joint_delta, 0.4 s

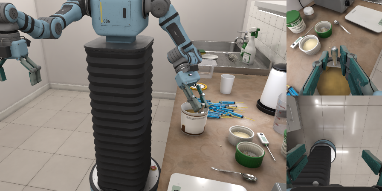R joints 70 0 46 0 -115 0, 553 -212 242, 0 0 -100, 0 -100 0, 120. L joints -8 35 125 -4 -84 -131, 387 427 139, 56 49 -67, 59 -80 -8, 27. Torso joints 463. Camera 1223 373 536, -89 -18 -41, -20 98 0

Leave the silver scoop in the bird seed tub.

R501500497500501500501 L525550603549376518500
